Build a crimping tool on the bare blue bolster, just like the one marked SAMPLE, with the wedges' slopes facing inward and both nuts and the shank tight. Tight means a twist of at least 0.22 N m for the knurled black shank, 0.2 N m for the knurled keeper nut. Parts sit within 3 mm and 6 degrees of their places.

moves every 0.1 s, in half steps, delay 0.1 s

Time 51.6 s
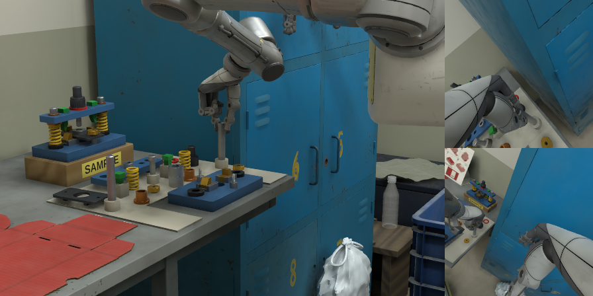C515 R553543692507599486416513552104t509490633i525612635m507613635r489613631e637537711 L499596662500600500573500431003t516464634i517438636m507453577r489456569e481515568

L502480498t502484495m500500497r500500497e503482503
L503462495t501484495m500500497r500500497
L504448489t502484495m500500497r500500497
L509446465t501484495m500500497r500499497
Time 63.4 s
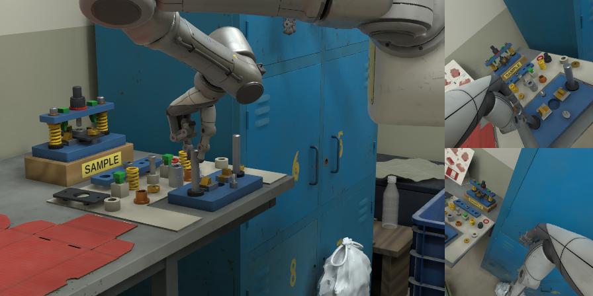C515 R553543692507599486416513552104t509490633i525612635m507613635r489613631e638538711 L486596599500600500572500431003t516464634i517437636m507451568r488453560e464511508

Lt500485495
Lt500489497i502511497
L502500498t500496499i501504499
L502502498t500501500i500500499
Li500499500
Lt500501500
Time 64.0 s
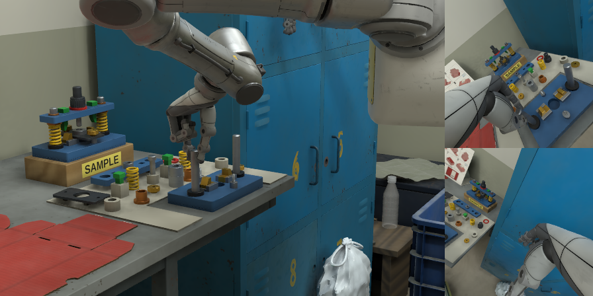C515 R553543692507599486416513552104t509490633i525612635m507613635r489613631e638538711 L486596599500600500572500431006t516465634i517436636m507451568r488453560e464512508

Li500499500
Lt499503500i499497500
L502496498t499506499i499493499m500501503r500501503
Lt499505500m500500505r501503507
Lt500502500m500501508r501503507
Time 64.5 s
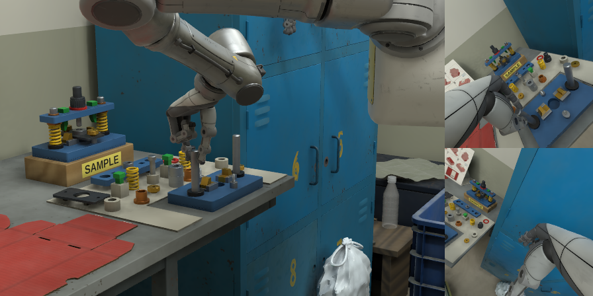C515 R553543692507599486416513552104t509490633i525612635m507613635r489613631e638538711 L486596599500600500572500431010t515469634i517432636m507452568r488453561e464512508

Lt500499500i500499500r500502506
Lm500499504r500500504
Lt500499500m500500502r500500503
Lm500501503
